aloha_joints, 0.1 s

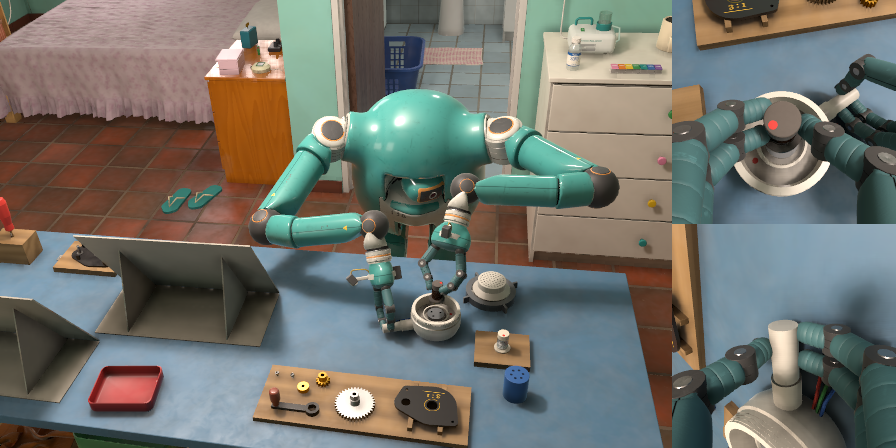R joints 88 46 -52 114 42 -86 -119, 577 -35 28, 58 19 -80, -76 -24 -61, 15, tips 0 -16 144, 12 16 145, -12 17 145. L joints 107 66 -66 130 -127 76 -16, 543 73 123, 67 -24 -70, -34 -94 1, 17, tips 0 17 144, 12 -16 146, -12 -17 146. Torso joints 360. Base. Camera 1775 84 1155, -81 -15 -57, -14 99 -6
[1.869, 1.156, -1.152, 2.277, -2.224, 1.329, -0.276, 0.13, 0.000, 0.017, 0.144, 0.012, -0.016, 0.146, -0.012, -0.017, 0.146, 1.528, 0.796, -0.915, 1.991, 0.737, -1.501, -2.085, 0.12, 0.000, -0.016, 0.144, 0.012, 0.016, 0.145, -0.012, 0.017, 0.145, 0.360, 0.000, 0.000, 0.000]

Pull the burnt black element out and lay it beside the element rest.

[1.906, 1.260, -1.097, 2.228, -2.004, 1.355, -0.358, 0.02, 0.000, -0.008, 0.132, 0.012, 0.003, 0.138, -0.012, 0.003, 0.137, 1.530, 0.794, -0.915, 1.990, 0.738, -1.503, -2.083, 0.00, 0.000, 0.006, 0.134, 0.012, -0.003, 0.137, -0.012, -0.004, 0.136, 0.360, 0.000, 0.000, 0.000]
